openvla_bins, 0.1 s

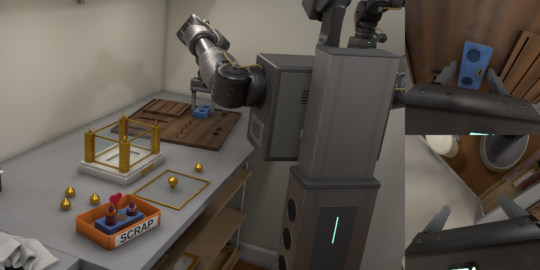R 557 -232 1727, -9 93 35, -78 15 -61, 110. L 2 -110 1976, -9 93 35, -96 -17 21, 70. Base. Camera 1423, 8 -93 -35

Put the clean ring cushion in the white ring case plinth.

128 128 128 128 128 128 255 128 127 128 129 129 126 114 128 128 128
